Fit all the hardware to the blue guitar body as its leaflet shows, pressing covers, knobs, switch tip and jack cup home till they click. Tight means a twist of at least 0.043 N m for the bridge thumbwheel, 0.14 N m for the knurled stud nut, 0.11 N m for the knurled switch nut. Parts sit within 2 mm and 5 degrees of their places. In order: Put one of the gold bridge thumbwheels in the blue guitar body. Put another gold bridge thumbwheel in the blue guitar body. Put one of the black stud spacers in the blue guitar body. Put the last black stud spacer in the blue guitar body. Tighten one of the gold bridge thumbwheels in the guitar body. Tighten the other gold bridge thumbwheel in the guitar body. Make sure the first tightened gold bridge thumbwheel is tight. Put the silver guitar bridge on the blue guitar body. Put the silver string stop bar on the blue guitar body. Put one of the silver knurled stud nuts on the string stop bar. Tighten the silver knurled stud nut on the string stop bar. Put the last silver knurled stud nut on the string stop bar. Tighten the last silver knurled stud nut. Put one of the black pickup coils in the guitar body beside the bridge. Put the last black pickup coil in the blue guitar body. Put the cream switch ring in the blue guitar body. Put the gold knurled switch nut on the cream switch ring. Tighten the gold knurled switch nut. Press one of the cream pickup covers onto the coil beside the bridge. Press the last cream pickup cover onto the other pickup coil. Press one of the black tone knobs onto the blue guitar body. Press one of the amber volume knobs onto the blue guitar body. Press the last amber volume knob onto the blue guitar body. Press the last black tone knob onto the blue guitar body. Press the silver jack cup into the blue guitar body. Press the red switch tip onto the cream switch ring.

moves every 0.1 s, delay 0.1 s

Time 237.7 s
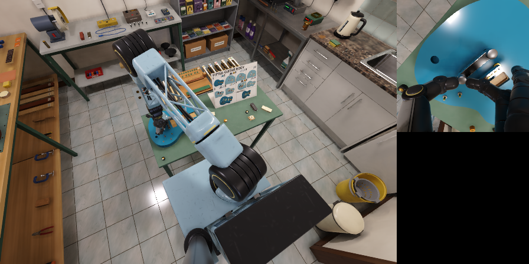C560 R434759406502600503554497584013t500480658i530611668m500516660r470611667e447580370

R500501500500561500500
R501500500500561500500
R500500499500560499500
R500500499500559499500e480510480
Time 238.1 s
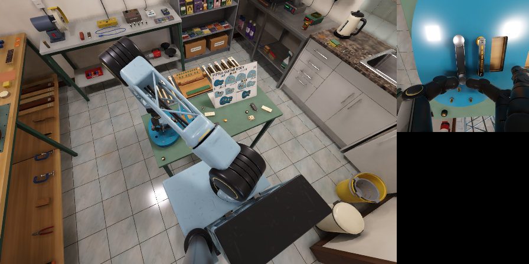C560 R434759406503600500599497512013t500480658i530611668m500516660r470610668e439583362

R500500499500549500500t500501500m500498500
R501500500500529500500t500499500m500499500
R501500500500502500500m500501500
R500501500500472500500t500499500
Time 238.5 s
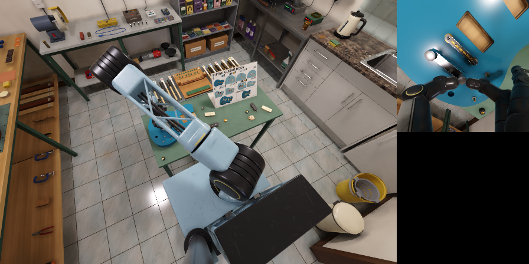C560 R434759406503600498590496456013t500479658i530611668m500516660r470610668e435585358

R500501501500451500500t500498500m500502500
R501500501500441500500m500502500
R500499500500439500500t500499500
R500500500500438500500
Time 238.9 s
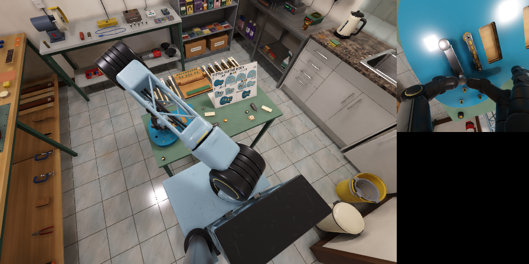C560 R434759406504600500597496523017t500478658i530611668m500518660r470610668e442582365

R500500501500438500500i500502498m500501500r500503498
R500500501500439500500i500508494m500501500r500508494
R499499500500439500500i500510493r500510493
R500500500499439500500i500508494
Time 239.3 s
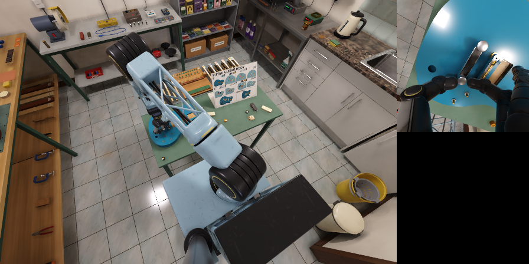C560 R434759407502600503544496590018t500478658i530615665m500519660r470615664e450580372

R500500500499439500500i500505496r500506496
R500500500499439500500t500501500i500503497r500504497
R499500499500439501500r500503498
R500500499499439501500r500501499
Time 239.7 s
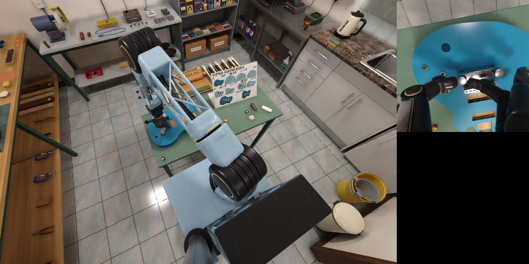C560 R434759407499600503458497591018t500478658i530619662m500519660r470623658e458579379

R500500500499439500500i500505496
R501500500500439500500r500501499
R500500499500439500500i500505496r500501499
R500500499500439500500i500502498
